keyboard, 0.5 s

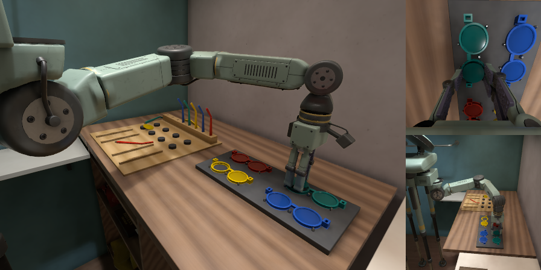R 253 291 453, 0 100 0, -76 -1 -65, 45. Base. Camera 1135, 1 37 93, 100 -3 0

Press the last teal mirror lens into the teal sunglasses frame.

> f3 z15
